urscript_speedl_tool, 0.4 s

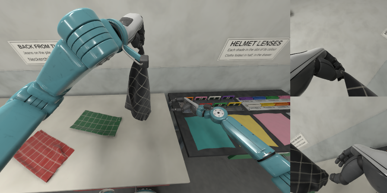R 157 437 398, -94 34 0, 0 0 100, 33, tips 15 23 124, 22 71 125, 4 71 125. L -19 100 391, 17 67 72, -23 74 -63, 0, tips 15 -43 124, 21 -51 125, 5 -50 125. Base. Head 0 42. Camera 1501, 0 67 74, 100 0 0

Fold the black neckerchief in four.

speedl(in_tool([0.001, 0.000, -0.007, 0.00, 0.00, 0.00]), a=5) # right
rq_move(139) # right
set_thumb([0.000, -0.009, 0.000]) # right
set_index([0.000, 0.009, 0.000]) # right
set_middle([0.000, 0.009, 0.000]) # right
speedl(in_tool([0.000, 0.000, 0.000, 0.00, 0.00, 0.00]), a=5) # left
rq_move(255) # left
set_thumb([0.000, 0.000, 0.000]) # left
set_index([0.000, 0.000, 0.000]) # left
set_middle([0.000, 0.000, 0.000]) # left
set_base([0.000, 0.000, 0.000])
set_head([0.00, 0.00])
